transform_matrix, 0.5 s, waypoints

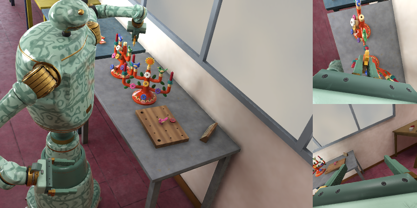R 288 -475 1142, 84 50 -21, 48 -87 -12, 110. L 175 608 1168, -11 27 -96, 95 31 -2, 13. Base. Camera 643 -1185 2112, -11 79 -61, 96 25 15
right matrix: 0.239 0.484 0.842 0.288 0.001 -0.867 0.498 -0.475 0.971 -0.118 -0.208 1.142; gripper: 0.110
left matrix: -0.295 0.949 -0.108 0.175 0.910 0.314 0.270 0.608 0.290 -0.019 -0.957 1.168; gripper: 0.013
base: 0.000 0.000 0.000

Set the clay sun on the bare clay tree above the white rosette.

right matrix: 0.239 0.484 0.842 0.289 0.001 -0.867 0.498 -0.475 0.971 -0.118 -0.208 1.143
left matrix: -0.510 0.842 -0.175 0.115 0.805 0.539 0.249 0.712 0.304 -0.014 -0.952 1.157; gripper: 0.010
